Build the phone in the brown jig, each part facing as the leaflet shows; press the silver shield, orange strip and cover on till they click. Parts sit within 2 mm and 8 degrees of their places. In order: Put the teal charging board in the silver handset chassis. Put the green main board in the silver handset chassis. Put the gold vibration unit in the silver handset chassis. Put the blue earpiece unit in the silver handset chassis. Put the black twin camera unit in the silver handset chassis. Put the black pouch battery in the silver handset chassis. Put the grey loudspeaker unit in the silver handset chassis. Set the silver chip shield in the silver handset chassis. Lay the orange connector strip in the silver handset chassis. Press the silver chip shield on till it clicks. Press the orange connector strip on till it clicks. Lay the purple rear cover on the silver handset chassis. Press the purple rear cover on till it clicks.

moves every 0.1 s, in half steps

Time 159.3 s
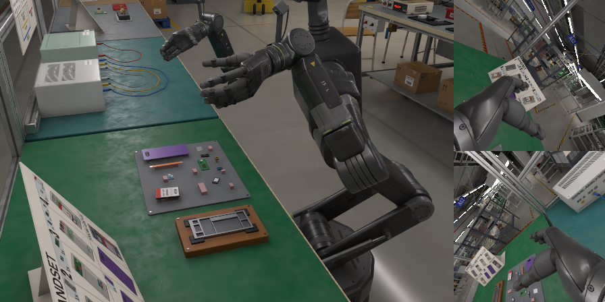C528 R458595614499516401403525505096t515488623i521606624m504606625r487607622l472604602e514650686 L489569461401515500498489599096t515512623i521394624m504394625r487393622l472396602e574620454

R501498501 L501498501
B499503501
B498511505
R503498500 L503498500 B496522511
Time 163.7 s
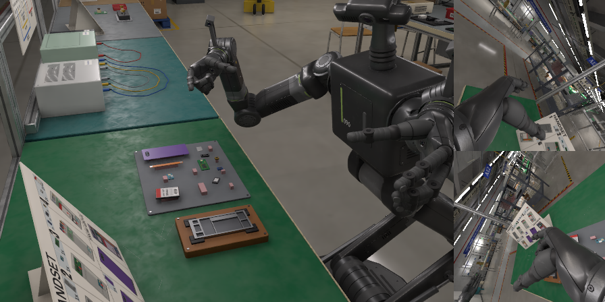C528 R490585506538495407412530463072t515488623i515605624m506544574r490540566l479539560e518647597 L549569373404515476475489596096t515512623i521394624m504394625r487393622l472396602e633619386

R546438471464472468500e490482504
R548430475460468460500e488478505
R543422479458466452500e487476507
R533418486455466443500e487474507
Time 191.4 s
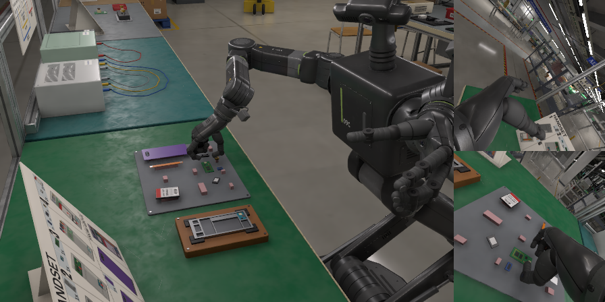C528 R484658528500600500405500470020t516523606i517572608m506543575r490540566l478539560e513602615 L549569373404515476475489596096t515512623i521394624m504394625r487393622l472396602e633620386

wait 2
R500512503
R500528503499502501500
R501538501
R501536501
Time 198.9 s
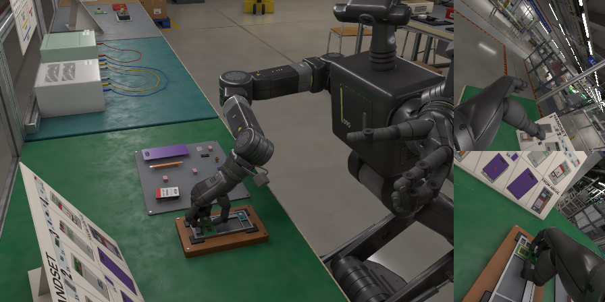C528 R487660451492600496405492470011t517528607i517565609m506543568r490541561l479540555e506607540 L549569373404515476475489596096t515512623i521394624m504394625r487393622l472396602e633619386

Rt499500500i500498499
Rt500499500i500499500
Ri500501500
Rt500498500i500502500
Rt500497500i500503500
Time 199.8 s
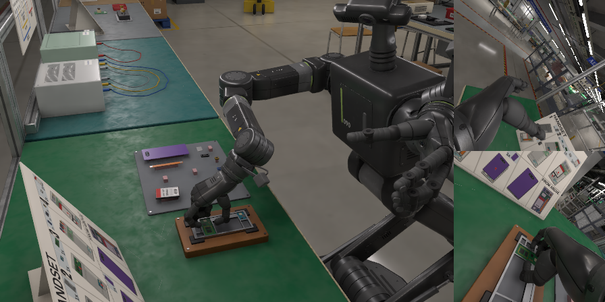C528 R487660451492600496405492470017t517524606i517569608m506543571r490541562l478540556e506607540 L549569373404515476475489596096t515512623i521394624m504394625r487393622l472396602e633619386

R503486503t500501500m500500504r500500502l500500502
R500476508501500499500r500500502
R497470517503500494500m500500501r500500502l500500502
R494472522505502493500r500500502
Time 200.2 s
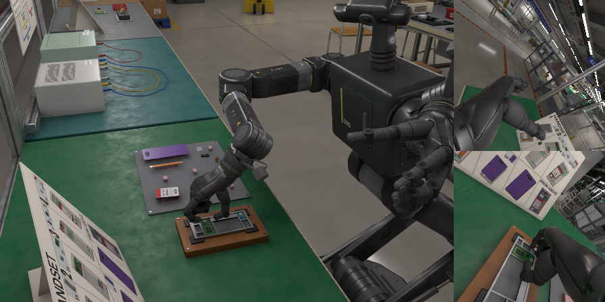C528 R487656453495600497405494470017t517525606i517570608m506543574r490541564l478540558e505606541 L549569373404515476475489596096t515512623i521394624m504394625r487393622l472396602e633619386

R492478527503502494500i500499500
R494486522503500494500m500500501r500499501l501499501
R495490515
R500494508501500499500
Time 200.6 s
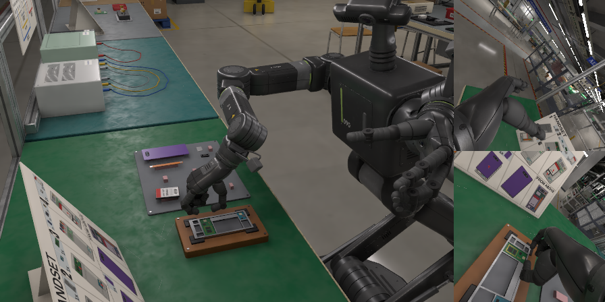C528 R486653456498600499405497470016t517525606i517569608m506543574r490540566l479539559e504604544 L549569373404515476475489596096t515512623i521394624m504394625r487393622l472396602e633619386

hold
hold
hold
R502498523t500502500i500497500
R504500548t500502499i500498499
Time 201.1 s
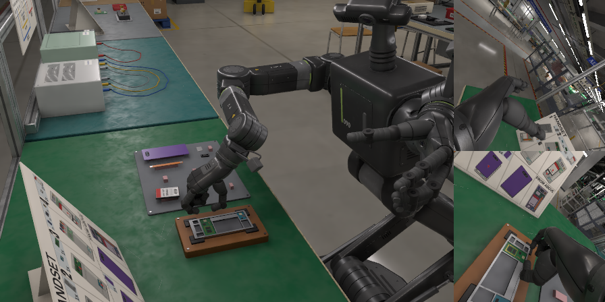C528 R486653457497600499405497470015t517525606i517568608m506543574r490540566l479539559e504604545 L549569373404515476475489596096t515512623i521394624m504394625r487393622l472396602e633619386

R504500584t500510496i501491496m500500498r500501498l500500498e480496576
R507500605t500503500i500498500m500501500r499500500l500499500e479496595
R508500618500500497500t500505499i501494499m500500499r500500499l500500499e483496608
R510502619t500497502i499502502m500500501r500500501l500500501e490500610
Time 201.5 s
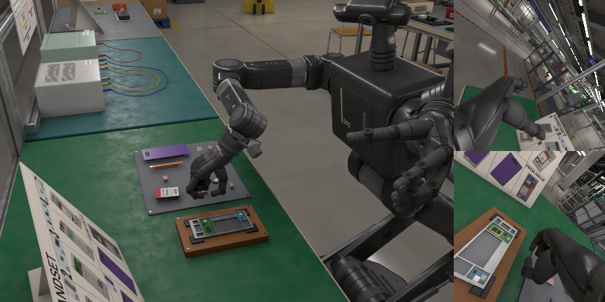C528 R487654475497600499405497470006t517532605i518563606m506544574r490540565l479539559e500604562 L549569373404515476475489596096t515512623i521394624m504394625r487393622l472396602e633619386

R510502619t500501500i500497500m500500499e499500610
R508500621t500497501i499503501m500500501e506500612
R508500621e514500615
R507502619e523500615
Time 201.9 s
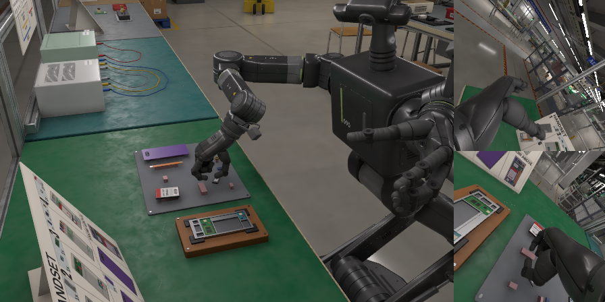C528 R488654497498600499405498470009t517530606i518564607m506543574r490540566l479539559e501604584 L549569373404515476475489596096t515512623i521394624m504394625r487393622l472396602e633619386

R510502619503498497500e531498616
R510502619e540500616
R510502619e551500619
R507502616e559500614
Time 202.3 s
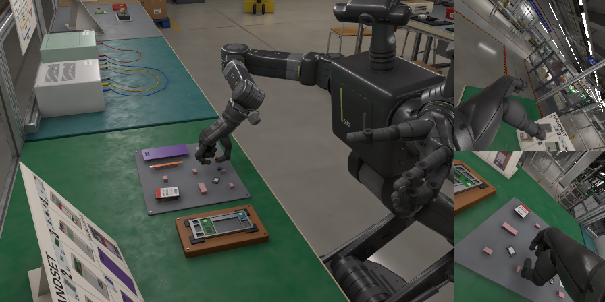C528 R490655520499600500405499469010t517529606i518565607m506543574r490540566l479539559e508604607 L549569373404515476475489596096t515512623i521394624m504394625r487393622l472396602e633620386

R508500599e559498596
R507502578
R504498548
R500500530
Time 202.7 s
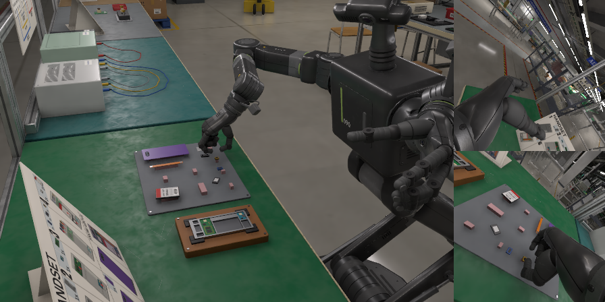C528 R491655535499600500405499469010t517529606i518565607m506543574r490540566l479539559e518604622 L549569373404515476475489596096t515512623i521394624m504394625r487393622l472396602e633620386

hold
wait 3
R501498501
hold
hold
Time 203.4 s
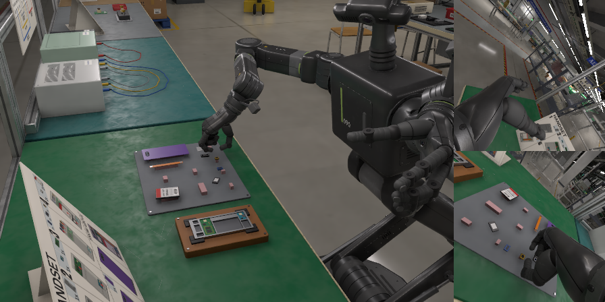C528 R491656536499600500405499469010t517529606i518565607m506543574r490540566l479539559e519604624 L549569373404515476475489596096t515512623i521394624m504394625r487393622l472396602e633620386

R499510501499504499500
R499522501
R500532500500504497500
R503528500
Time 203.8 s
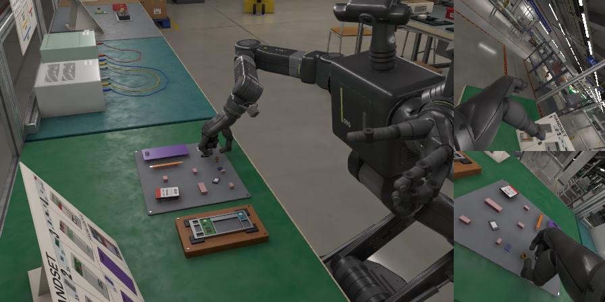C528 R491659536500600500404500471010t517529606i518565607m506543574r490540566l479539559e519606623 L549569373404515476475489596096t515512623i521394624m504394625r487393622l472396602e633620386

R501520501
R501512501
hold
hold
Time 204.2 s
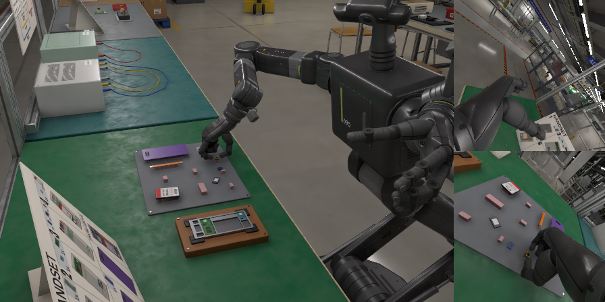C528 R491662536501600500404501472010t517529606i518565607m506543574r490540566l479539559e518607623 L549569373404515476475489596096t515512623i521394624m504394625r487393622l472396602e633620386

hold
Rt500502500i500498500
Rt500505500i500495500
hold
Ri500495500
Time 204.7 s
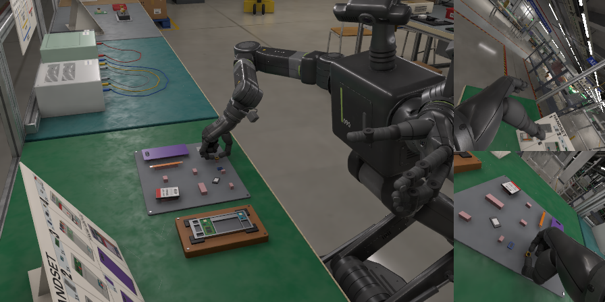C528 R491662536501600500404501472003t517533606i518560608m506543574r490540566l479539559e518607623 L549569373404515476475489596096t515512623i521394624m504394625r487393622l472396602e633620386

Ri500495500
Rt500501500i501495500
Rt500502500i501495500
Rt500500499i500499499m500500499
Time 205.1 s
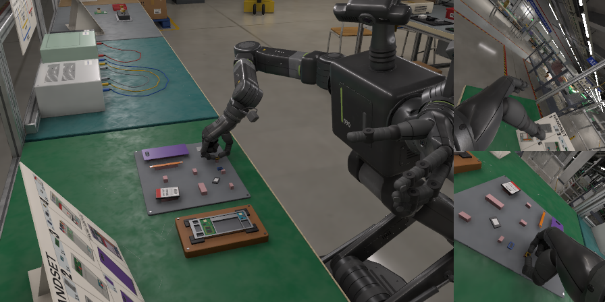C528 R491662536500600500404501472001t517534607i519557609m506543574r490540566l479539559e518607623 L549569373404515476475489596096t515512623i521394624m504394625r487393622l472396602e633620386

Rt500501499i500498498m500500497r500500498l500500498
Rt501503498i501497498r500500497
Rm500500497r500500497l501500497
R501496501i500497499m500500497r500500497
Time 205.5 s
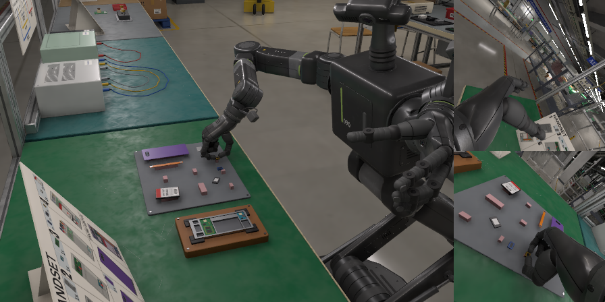C528 R491662536501600500404501472001t518534606i519557608m506543571r490540563l479539557e518607623 L549569373404515476475489596096t515512623i521394624m504394625r487393622l472396602e633620386

R500492500t500503499m500500497l500501498
R499486501r500501498
R499482501
R500478503
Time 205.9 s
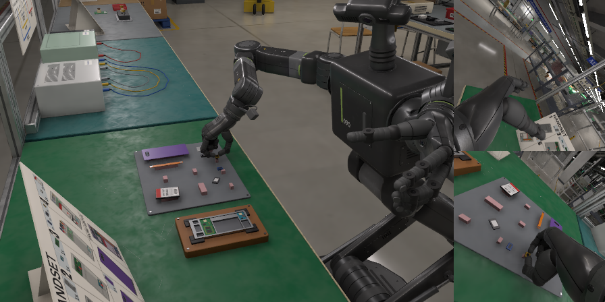C528 R491660536501600500404501472001t518534606i518557608m506543568r490541560l478540555e519606623 L549569373404515476475489596096t515512623i521394624m504394625r487393622l472396602e633620386

R501476501
R501480501
R501486501
R501492501
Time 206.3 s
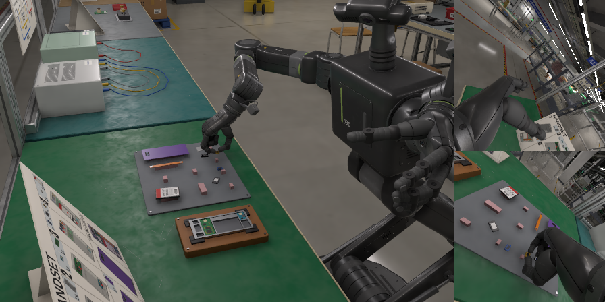C528 R491657536501600500404501472001t518534606i518557608m506543568r490541560l478540555e519605623 L549569373404515476475489596096t515512623i521394624m504394625r487393622l472396602e633620386

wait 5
R499500501
hold
hold
hold
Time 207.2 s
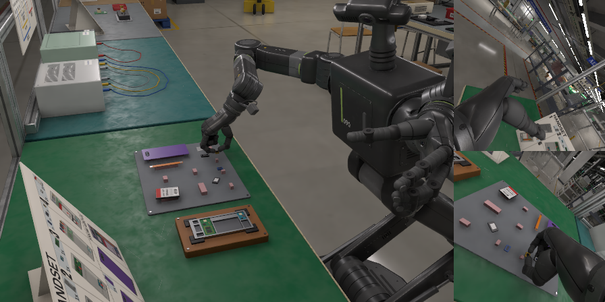C528 R491656536501600500404501472001t518534606i518557608m506543568r490541560l478540555e519605623 L549569373404515476475489596096t515512623i521394624m504394625r487393622l472396602e633620386

R497498479500500503500
R492498453e464494452
R485498419501500504500
R480498396503500506500
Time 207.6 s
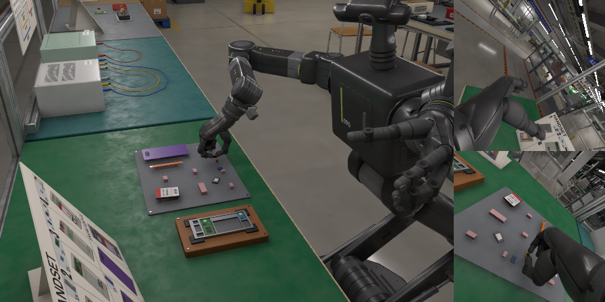C528 R488656526499600501404499472001t518534606i518557608m506543568r490541560l478540555e513604615 L549569373404515476474489596096t515512623i521394624m504394625r487393622l472396602e633619386

R479498380504500507500
R479496378503500509500e447500369
R479496380501500507500e461496373
R480496382501500507500e471496374
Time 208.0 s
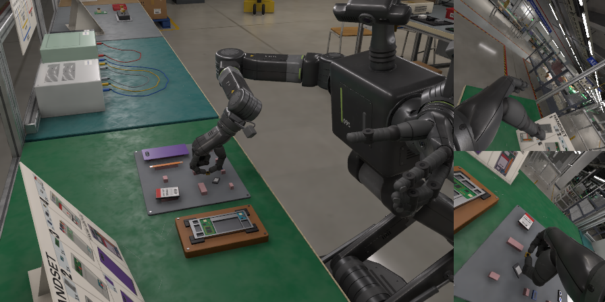C528 R484656503494600503404495471001t518534606i518557608m506543568r490541560l478540555e502604591 L549569373404515476474489596096t515512623i521394624m504394625r487393622l472396602e633619386

R480496382501500507500e481500373
R479496380503500509500e489502374
R476496380503500509500e500500377
R479496380501500507500e509500377
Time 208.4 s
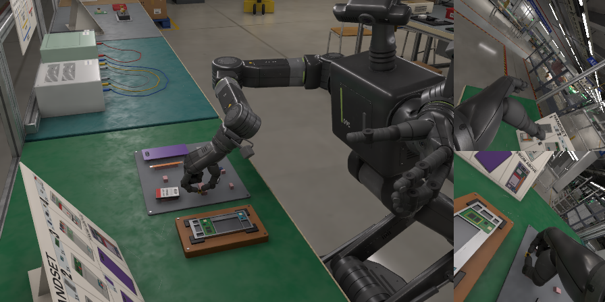C528 R480656480490599505404492472001t518534606i518557608m506543568r490541560l478540555e500604567 L549569373404515476474489596096t515512623i521394624m504394625r487393622l472396602e633619386

R482498380500500508500e517502378
R486502385500500508500e524504382
R494504408501500507500
R502506435
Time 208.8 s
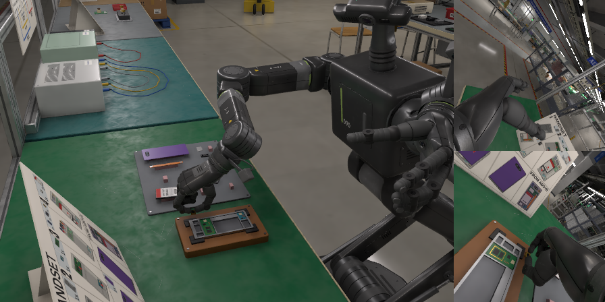C528 R477657459486599506405489472001t518534606i518557608m506543568r490541560l478540555e504605545 L549569373404515476474489596096t515512623i521394624m504394625r487393622l472396602e633619386

R507504466500498503500
R505502485e509516481
R502500496
R501500499499500501500
